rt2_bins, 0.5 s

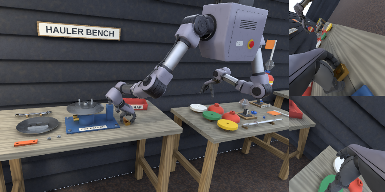R 330 -290 143, 0 0 -100, 100 0 0, 96, tips 15 -12 123, 26 105 124, 5 106 125, -16 106 122, -40 102 103. L 344 401 18, 27 -3 -96, 15 99 1, 48, tips 15 -15 124, 23 -78 125, 5 -78 125, -11 -40 66, -27 -38 59. Base. Camera -710 929 580, 81 -50 -31, -50 -86 8

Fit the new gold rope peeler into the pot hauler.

0 128 128 128 128 128 128 0 128 128 128 128 128 128 128 128 128 128 128 128 128 128 128 128 128 128 128 128 128 162 128 123 128 128 134 128 128 134 128 128 128 128 128 128 128 128 128 128
